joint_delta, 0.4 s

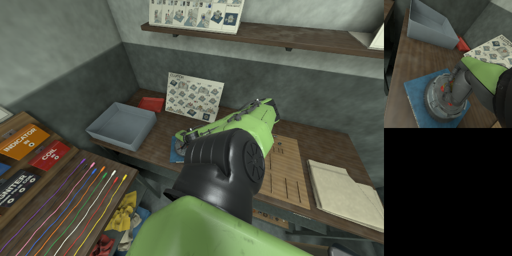R joints -46 63 121 -51 86, 300 -407 92, 2 -1 -100, 86 -51 2, 5, tips 18 33 107, 18 62 108, 6 44 74, -10 40 66. Torso joints 868. Base. Head -66 52. Camera 80 -69 766, 25 -56 -79, -91 -41 0

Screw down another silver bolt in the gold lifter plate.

R442601472634487499t500500499i500500500m500500500r500500500
